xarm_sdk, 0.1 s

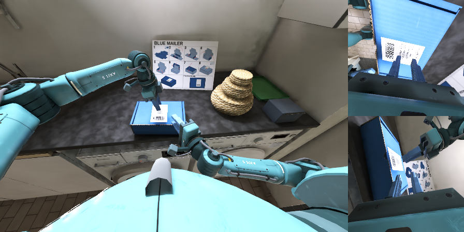R 418 -38 118, 91 40 -11, 13 -3 99, 25. L 524 30 112, 0 -22 -98, 100 -9 2, 28. Base. Head -5 47. Camera 108 -8 479, 68 -6 -73, -9 -100 0
right.set_servo_cartesian([418.2, -38.3, 118.2, 96.3, -4.6, 113.3])
right.set_gripper_position(190)
left.set_servo_cartesian([523.7, 29.5, 112.4, 178.8, 12.5, 84.4])
left.set_gripper_position(214)
base.move(0.0, 0.0, 0.0)
head.move(-5.1, 47.0)

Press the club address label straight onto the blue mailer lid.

right.set_servo_cartesian([425.4, -83.4, 122.6, 95.9, -4.3, 113.3])
left.set_servo_cartesian([498.5, 32.4, 101.6, 179.2, 12.4, 84.5])
left.set_gripper_position(227)
base.move(-0.1, -0.1, 0.0)
